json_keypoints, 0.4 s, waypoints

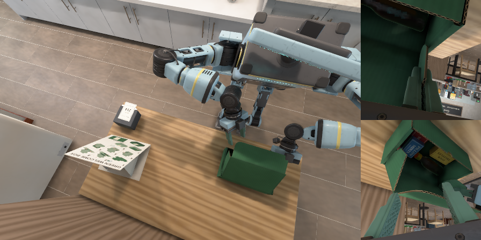R 472 -116 1040, 49 38 -79, -73 67 -14, 61. L 558 110 938, 86 -2 -51, 0 100 -4, 2. Base. Camera 699 -256 1771, -32 -16 -94, -27 96 -7
{"right": {"points": [412.9, -160.8, 1134.0, 501.3, -142.8, 1045.2, 442.4, -88.7, 1034.2]}, "left": {"points": [455.3, 112.8, 1000.2, 558.1, 121.6, 937.9, 558.2, 99.4, 938.9]}, "base": [0.0, 0.0, 0.000]}

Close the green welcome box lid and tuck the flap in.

{"right": {"points": [478.4, -133.5, 1166.5, 549.2, -100.8, 1063.9, 460.4, -70.2, 1055.6]}, "left": {"points": [455.5, 111.4, 1001.0, 557.9, 119.6, 938.1, 557.9, 99.2, 938.9]}, "base": [0.1, 0.1, 0.000]}
